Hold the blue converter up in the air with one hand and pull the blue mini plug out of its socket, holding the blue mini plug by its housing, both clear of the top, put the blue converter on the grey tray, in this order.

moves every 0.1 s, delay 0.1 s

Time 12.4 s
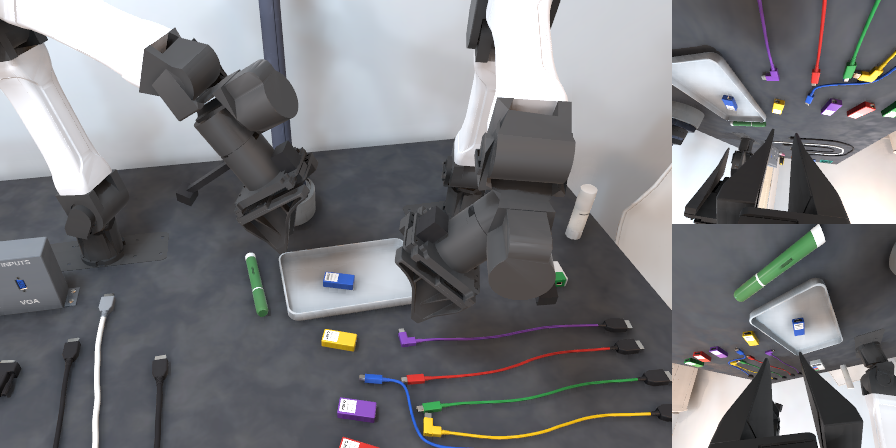C540 R483625395563577491519496598036 L521629362436576514480501402024

hold
hold
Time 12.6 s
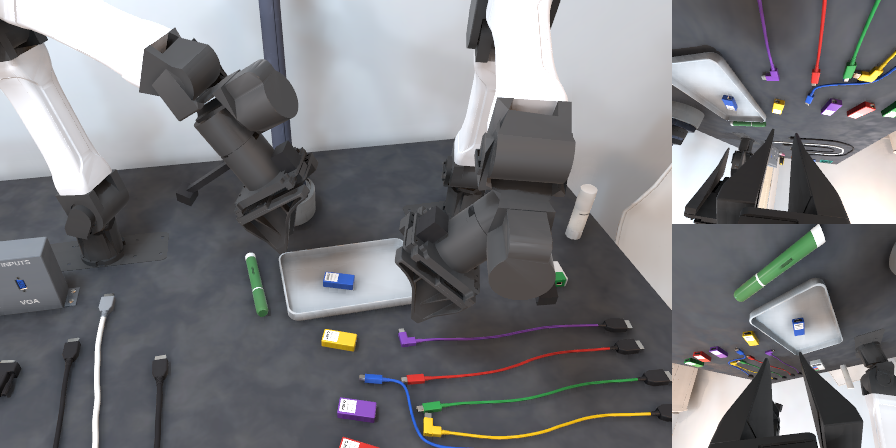C540 R483625395563577491519496598036 L521629362436576514480501402024

hold
hold
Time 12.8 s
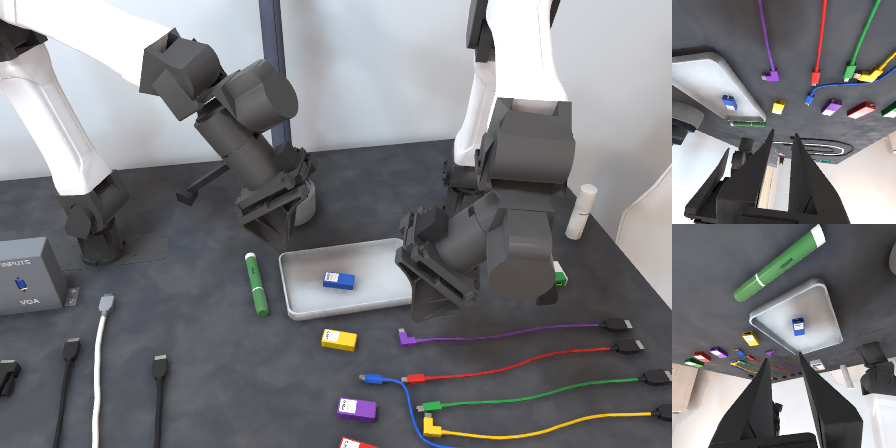C540 R483625395563577491519496598036 L521629362436576514480501402024

done
